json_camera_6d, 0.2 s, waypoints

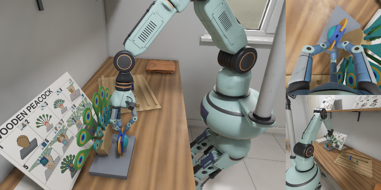R -82 122 685, -7 96 27, -99 -9 5, 23, tips 0 -20 147, 17 9 147, -17 10 146. Base. Camera 595, 2 -85 -52
{"arm": {"position": [-0.082, 0.122, 0.685], "rotation": [-0.074, 0.268, -0.961, -0.995, -0.086, 0.052], "gripper": 0.023, "thumb": [0.000, -0.020, 0.147], "index": [0.017, 0.009, 0.147], "middle": [-0.017, 0.010, 0.146]}, "base": [0.000, 0.000, 0.000]}

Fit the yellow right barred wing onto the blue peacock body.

{"arm": {"position": [-0.081, 0.116, 0.683], "rotation": [-0.074, 0.268, -0.961, -0.995, -0.086, 0.052], "gripper": 0.021, "thumb": [0.000, -0.018, 0.147], "index": [0.015, 0.008, 0.147], "middle": [-0.016, 0.009, 0.147]}, "base": [0.000, 0.000, 0.000]}
